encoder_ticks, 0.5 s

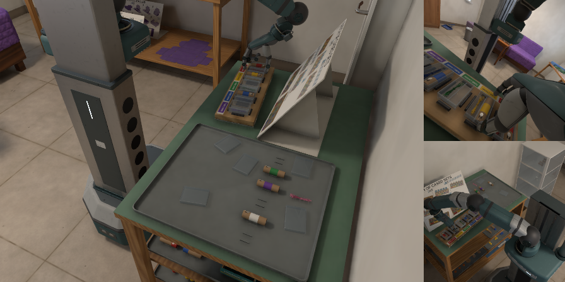R joints 68 65 56 97 -161, 235 -492 68, -20 -2 -98, -13 99 0, 45, tips 15 6 124, 15 87 125, 6 44 70. Torso joints 627. Base. Camera -818 -815 694, 66 32 -68, 43 -90 0
2817,2786,2690,3157,216,45,15,6,124,15,87,125,6,44,70,627,0,0,2048

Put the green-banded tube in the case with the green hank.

2864,2575,2969,2993,373,47,15,4,124,15,89,125,6,43,74,627,0,0,2048
